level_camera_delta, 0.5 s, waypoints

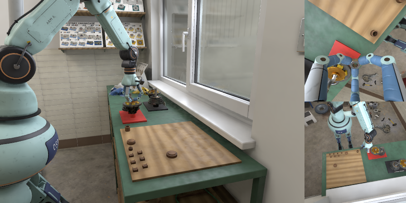R -117 265 1011, 0 100 0, -96 0 -28, 16, tips 0 -17 131, 14 8 131, -13 7 131. Base. Camera 403, 0 26 97, 100 2 0

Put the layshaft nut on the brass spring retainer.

R493500600500438500485t500508495i489493492m511494492 B500500500
